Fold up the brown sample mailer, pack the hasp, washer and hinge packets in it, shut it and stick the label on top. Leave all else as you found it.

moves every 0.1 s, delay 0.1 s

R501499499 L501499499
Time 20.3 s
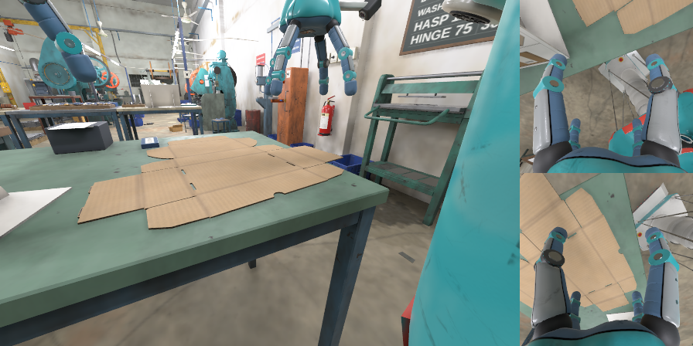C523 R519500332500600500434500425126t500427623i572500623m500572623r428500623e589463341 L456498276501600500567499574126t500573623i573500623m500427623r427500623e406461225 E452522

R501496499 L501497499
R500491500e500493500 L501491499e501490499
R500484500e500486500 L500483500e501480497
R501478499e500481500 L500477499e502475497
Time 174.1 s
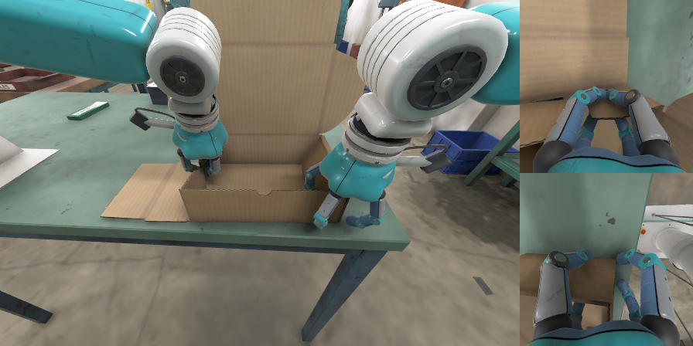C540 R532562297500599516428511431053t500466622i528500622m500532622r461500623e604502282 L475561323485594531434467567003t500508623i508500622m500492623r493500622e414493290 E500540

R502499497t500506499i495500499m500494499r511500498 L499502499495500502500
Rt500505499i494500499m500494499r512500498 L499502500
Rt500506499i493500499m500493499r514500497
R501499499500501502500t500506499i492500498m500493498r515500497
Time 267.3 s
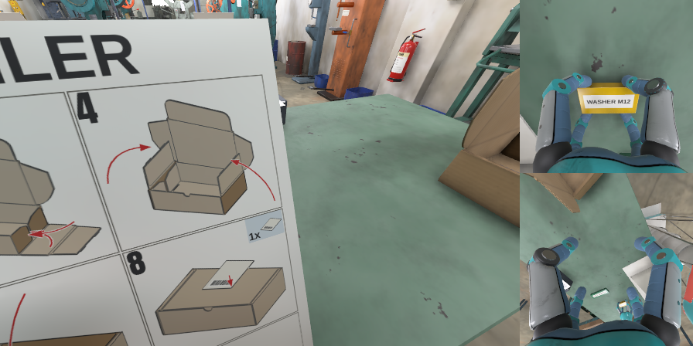C540 R559487301500600500414500449101t500443623i557500623m500557623r443500623e623452274 L417566305500600500412500548063t500537623i535500623m500460623r462500623e367487258 E500540

L499493499
L500487500
L501482500
L500477500
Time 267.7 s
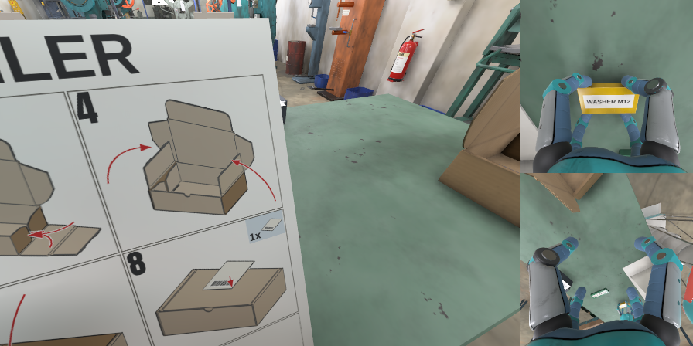C540 R559487301500600500414500449101t500443623i557500623m500557623r443500623e623452274 L417562305500600500412500548063t500537623i535500623m500461623r462500623e366484258 E500540

L500472499
L500465499
L500457500
L501442500
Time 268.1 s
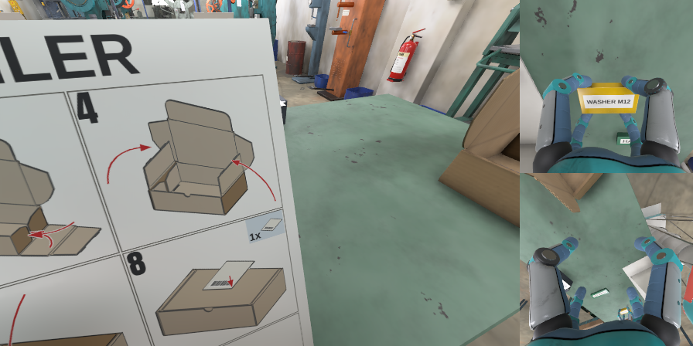C540 R559487301500600500414500449101t500443623i557500623m500557623r443500623e623452274 L417547305500600500412500548063t500537623i535500623m500461623r462500623e364477257 E500540

L502430499e496464497
L502428499
L502432499
L503439499
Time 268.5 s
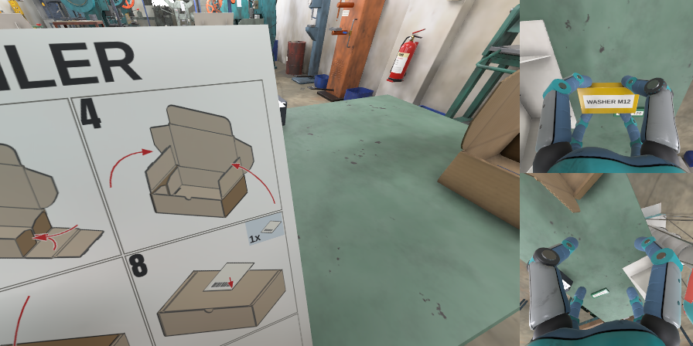C540 R559487301500600500414500449101t500443623i557500623m500557623r443500623e623452274 L418519305500600500412500548063t500537623i535500623m500461623r462500623e364464256 E500540

L503445500
L504453499
L507460498
L517467495
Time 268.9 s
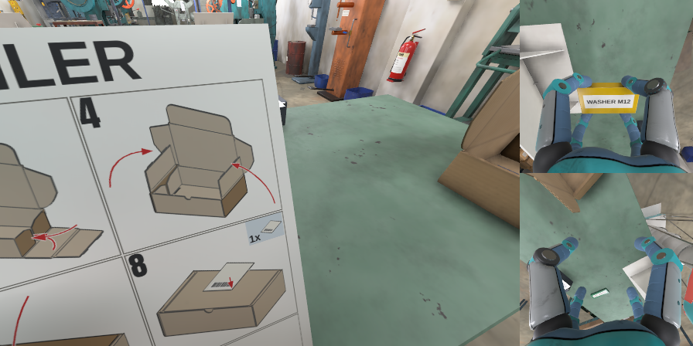C540 R559487301500600500414500449101t500443623i557500623m500557623r443500623e623452274 L420498304500600500413500549063t500537623i535500623m500461623r462500623e366456257 E500540

L530472493
L546478490500501500500e522490527
L553483488
L536490491m499521495r520499495
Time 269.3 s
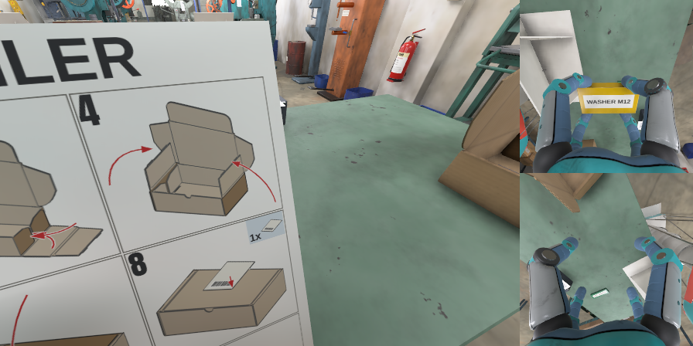C540 R559487301500600500414500449101t500443623i557500623m500557623r443500623e623452274 L437488300499600500413500549063t500537623i535500623m500461623r462500623e375452268 E500540

Lm499521495r520499495
L500499498i481499495m499521495r520499495
Li481499495m499521495r520499495
Li481499495m498521495r520499495
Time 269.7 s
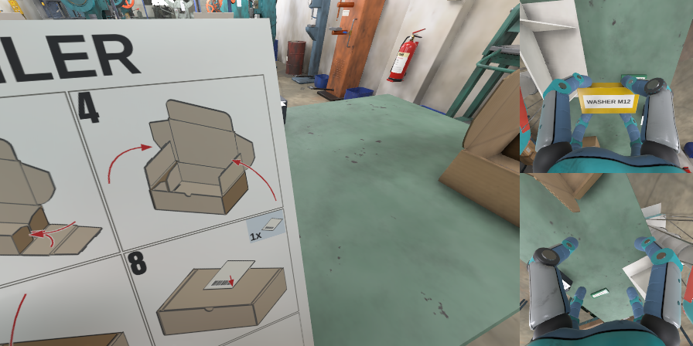C540 R559487301500600500414500449101t500443623i557500623m500557623r443500623e624452274 L440487300499600500413500549063t500537623i535500623m500461623r462500623e377451270 E500540

L500498500i481499495m498521495r520499495 B500500506
Li481499495m498521495r520499495 B500500517
Li481499495m498521495r520499495 B500500530
Li481499495m498521495r520499495 B500501542
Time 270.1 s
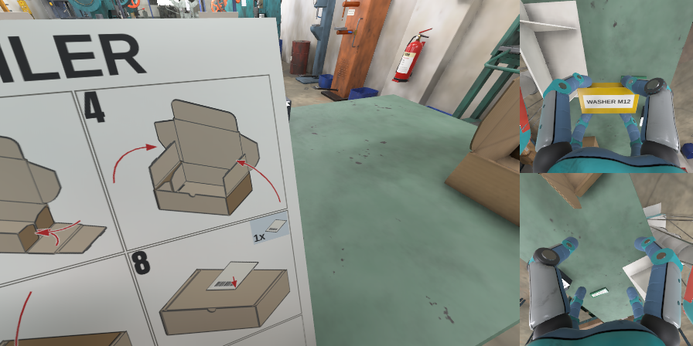C540 R559487301500600500414500449101t500443623i557500623m500557623r443500623e623452274 L440487300499600500413500549063t500537623i536500623m500461623r462500623e376451270 E500540

L499499498i481499495m498521495r520499495 B500502551
R499499501 Li481499495m498521495r520499495 B500504560
Li481499495m498521495r520499495 B500505567
Li481499495m498521495r520499495 B500507571
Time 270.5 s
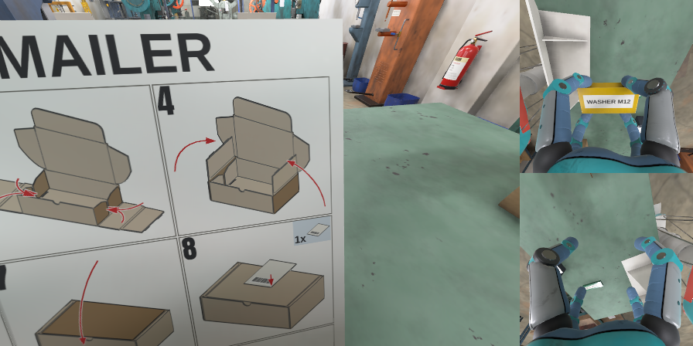C540 R559487302500600500414500449101t500443623i557500623m500557623r443500623e623452274 L440487300500600500413500549063t500537623i536500623m500461623r462500623e376452270 E500540

L500498499i481499495m498521495r520499495 B500510574
R499499500 Li481499495m498521495r520499495 B500512575
Li481499495m498521495r520499495 B500514574
Li481499495m498521495r520499495 B500517569
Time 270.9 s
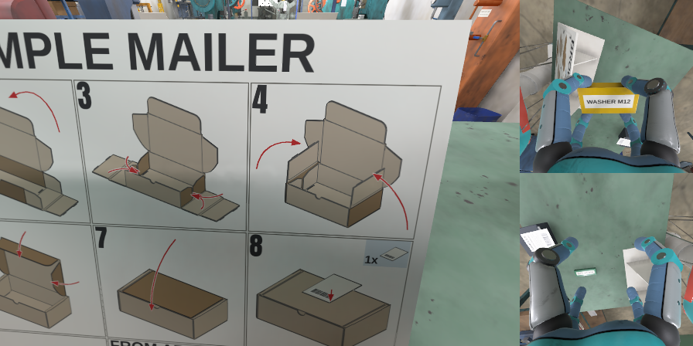C540 R559487302500600500414500449101t500443623i557500623m500557623r443500623e623452274 L440487300500600500413500549063t500537623i536500623m500461623r462500623e376452270 E500540

Li481499495m498521495r520499495 B499520564
Li481499495m498521495r520499495 B499522558
L500498499i481499495m498521495r520499495 B500524556
Li481499495m498521495r520499495 B502526548
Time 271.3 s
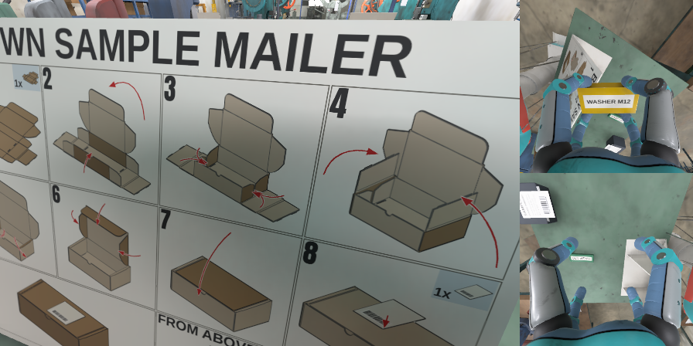C540 R559487302500600500414500449101t500443623i557500623m500557623r443500623e623452275 L440487299499600500413500549063t500537623i536500623m500461623r462500623e376452270 E500540

R500499500 L500499501i481499495m498521495r520499495 B503528535
Li481499495m498521495r520499495 B503529522
Li481499495m497521495r520499495
Li481499495m497521495r520499495
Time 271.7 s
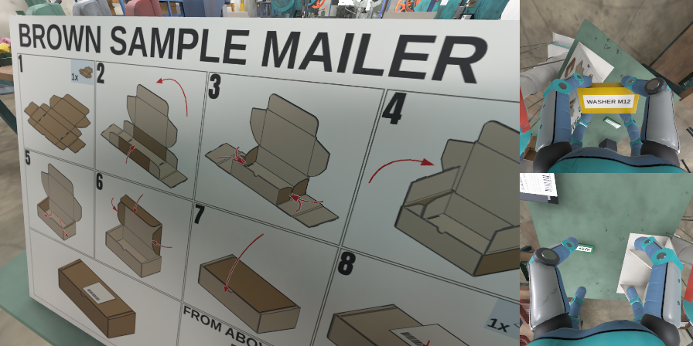C540 R559487302500600500414500449101t500443623i557500623m500557623r443500623e623452274 L440487300500600500413500549063t500537623i536500623m500461623r462500623e376451269 E500540

R500499498 Li481499495m497521495r520499495
L500498499i481499495m497521495r520499495
R501499499 Li481499495m497521495r520499495
Li481499495m497521495r520498495
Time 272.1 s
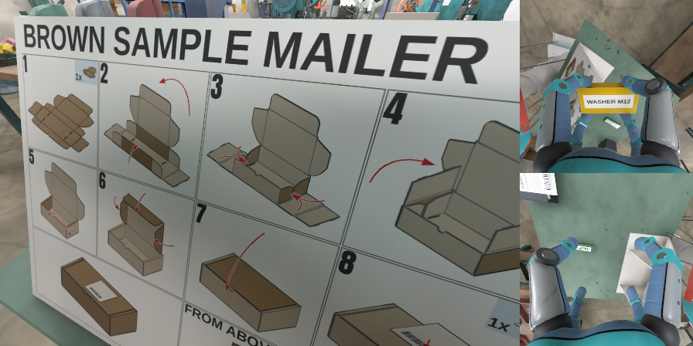C540 R559487302500600500414500449101t500443623i557500623m500557623r443500623e623452274 L440487300499600500413500549063t500537623i536500623m500461623r462500623e376451270 E500540

Li481499495m497521495r520498495
Li481499495m497521495r520498495
Li481499495m497521495r520498495
Li481499495m497521495r520498495
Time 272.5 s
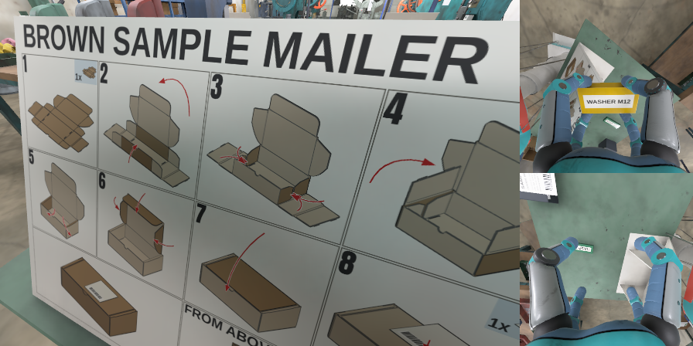C540 R559487301500600500414500449101t500443623i557500623m500557623r443500623e623452274 L440487300499600500413500549063t500537623i536500623m500461623r462500623e376451270 E500540

R499500501 Li481499495m497521495r520498495 B500500500
R495508516500502500500 Li481499495m497521495r520498495
R488517531500504500500 Li481498495m497521495r520498495
R488524540500506500500 L501499501i481498495m497521495r520498495
